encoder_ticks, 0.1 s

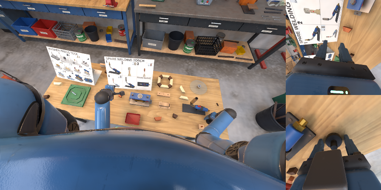R joints 46 13 66 0 -78 -16, 375 -519 16, 0 0 -100, -49 -87 0, 68. L joints 11 -22 134 0 -72 80, 423 283 247, 64 12 -76, -77 3 -64, 39. Torso joints 838. Base. Camera 91 10 923, 43 7 -90, 17 -99 0
2570,2197,2794,2049,1155,1863,68,2175,1793,3577,2050,1233,2955,39,838,0,0,2048

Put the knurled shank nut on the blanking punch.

2570,2197,2794,2049,1155,1863,28,2176,1793,3577,2050,1233,2955,39,838,0,0,2048
